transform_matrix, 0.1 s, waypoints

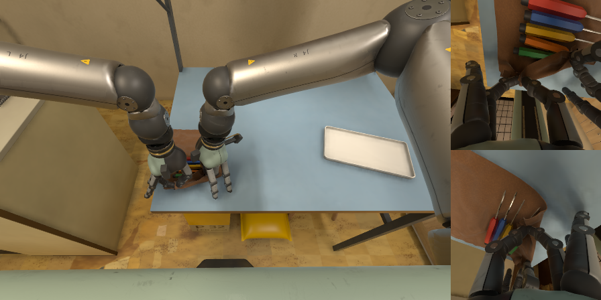R 432 53 28, -1 16 -99, -82 -57 -9, 0, tips 0 -5 145, 23 86 142, 0 6 148, -23 80 145. L 383 131 43, -12 -7 -99, 13 -99 6, 0, tips 0 0 143, 23 -84 143, 0 -16 145, -23 -86 142. Base. Camera 127 0 574, 57 -1 -82, -1 -100 0
right matrix: 0.574 -0.819 -0.011 0.432 -0.806 -0.568 0.165 0.053 -0.141 -0.086 -0.986 0.028; gripper: 0.000; thumb: 0.000 -0.005 0.145; index: 0.023 0.086 0.142; middle: 0.000 0.006 0.148; ring: -0.023 0.080 0.145
left matrix: 0.984 0.132 -0.119 0.383 0.124 -0.990 -0.075 0.131 -0.128 0.059 -0.990 0.043; gripper: 0.000; thumb: 0.000 0.000 0.143; index: 0.023 -0.084 0.143; middle: 0.000 -0.016 0.145; ring: -0.023 -0.086 0.142
base: 0.000 0.000 0.000

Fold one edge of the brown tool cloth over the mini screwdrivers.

right matrix: 0.573 -0.819 -0.018 0.432 -0.808 -0.568 0.157 0.054 -0.139 -0.076 -0.987 0.029; thumb: 0.000 0.013 0.135; index: 0.023 0.089 0.140; middle: 0.000 -0.023 0.130; ring: -0.023 0.079 0.145
left matrix: 0.983 0.132 -0.124 0.383 0.123 -0.990 -0.075 0.131 -0.132 0.058 -0.990 0.044; thumb: 0.000 -0.021 0.128; index: 0.023 -0.088 0.139; middle: 0.000 0.018 0.125; ring: -0.023 -0.089 0.139
